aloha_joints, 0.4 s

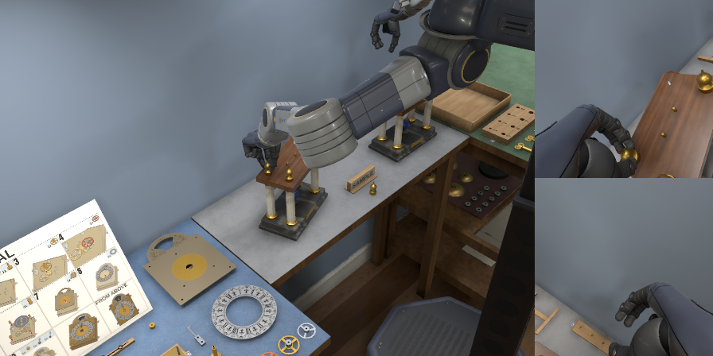R joints 75 85 -106 120 42 -62 70, 444 -281 1133, 0 -1 -100, 98 -18 0, 28, tips 15 25 125, 24 68 125, 6 68 125, -10 40 66, -21 39 59. L joints 68 81 -120 97 64 -26 18, 481 263 1036, -1 0 -100, -90 43 1, 9, tips 16 -34 124, 23 -57 125, 6 -60 125, -10 -40 61, -21 -40 56. Torso joints 795. Base. Camera -210 1108 1889, 49 -60 -63, -80 -59 -7
[1.189, 1.420, -2.087, 1.696, 1.116, -0.461, 0.320, 0.10, 0.016, -0.034, 0.124, 0.023, -0.057, 0.125, 0.006, -0.060, 0.125, -0.010, -0.040, 0.061, -0.021, -0.040, 0.056, 1.305, 1.481, -1.850, 2.094, 0.727, -1.082, 1.222, 0.29, 0.015, 0.025, 0.125, 0.024, 0.068, 0.125, 0.006, 0.068, 0.125, -0.010, 0.040, 0.066, -0.021, 0.039, 0.059, 0.795, 0.000, 0.000, 0.000]

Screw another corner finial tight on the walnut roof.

[1.199, 1.366, -1.991, 1.556, 1.720, -0.572, -0.585, 0.00, 0.017, -0.056, 0.115, 0.021, -0.045, 0.120, 0.006, -0.049, 0.120, -0.010, -0.041, 0.058, -0.021, -0.041, 0.053, 1.303, 1.483, -1.848, 2.095, 0.730, -1.085, 1.222, 0.29, 0.015, 0.026, 0.125, 0.024, 0.068, 0.125, 0.006, 0.068, 0.125, -0.010, 0.040, 0.066, -0.021, 0.039, 0.059, 0.794, 0.000, 0.000, 0.000]
